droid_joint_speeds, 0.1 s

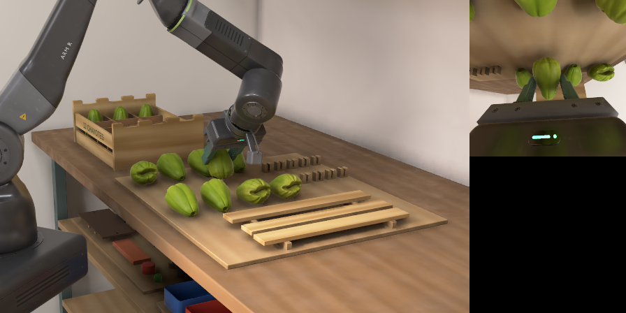R joints 52 40 84 46 76 56, 421 -287 67, 45 56 -69, -78 62 -1, 49. Torso joints 381. Camera -1004 -939 505, 88 38 -27, 40 -92 1

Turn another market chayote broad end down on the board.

[0.21, 0.29, -0.08, 0.43, 0.38, -0.35, 0.59, 0.001]
